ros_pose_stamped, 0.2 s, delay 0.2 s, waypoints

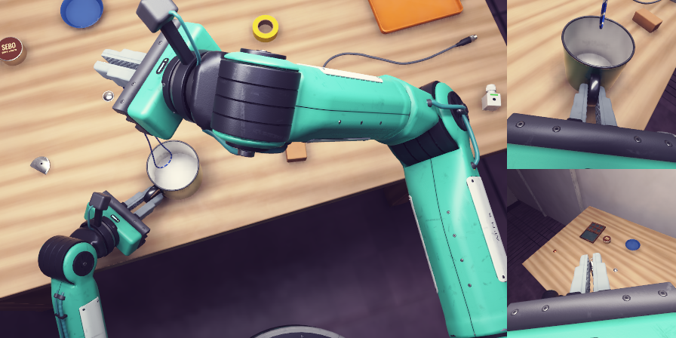R 657 -24 1356, 73 47 -50, 54 -84 0, 6. L 632 30 895, 29 -77 -57, -93 -36 0, 12. Camera 348 -32 1892, 23 -13 -96, -48 -88 0
right_pose: {position: {x: 0.6572, y: -0.0240, z: 1.3558}, orientation: {x: -0.830, y: -0.246, z: -0.481, w: 0.141}}
right_gripper: {position: 0.0056}
left_pose: {position: {x: 0.6323, y: 0.0304, z: 0.8949}, orientation: {x: 0.729, y: -0.503, z: 0.382, w: 0.262}}
left_gripper: {position: 0.0118}

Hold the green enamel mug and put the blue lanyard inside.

right_pose: {position: {x: 0.6580, y: -0.0246, z: 1.3561}, orientation: {x: -0.830, y: -0.246, z: -0.481, w: 0.141}}
right_gripper: {position: 0.0000}
left_pose: {position: {x: 0.6324, y: 0.0299, z: 0.8949}, orientation: {x: 0.727, y: -0.508, z: 0.379, w: 0.265}}
left_gripper: {position: 0.0001}
